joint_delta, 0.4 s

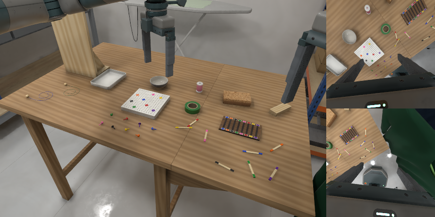R joints 97 15 -86 81 -84 97 -113, 656 -26 300, 0 0 -100, 0 -100 0, 128. L joints 66 66 -58 103 85 -101 41, 552 458 205, -2 -5 -100, 14 -99 4, 128. Torso joints 752. Camera 272 -188 557, 33 72 -61, 91 -42 -1

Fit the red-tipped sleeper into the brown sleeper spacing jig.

L543474467500487487509500
